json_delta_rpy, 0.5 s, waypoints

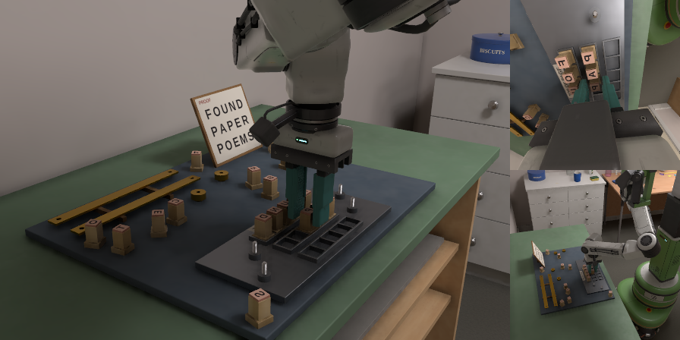R 589 72 58, 1 0 -100, -99 14 -1, 28. Base. Camera 335 718 385, 43 -83 -36, -89 -46 0

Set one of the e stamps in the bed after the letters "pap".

{"arm": {"position": {"x": 7.7, "y": 3.6, "z": 45.7}, "rotation": {"roll": 0.0, "pitch": -0.1, "yaw": 2.0}}, "base": {"forward": 0.0, "left": 0.1, "turn_left": 0.0}}
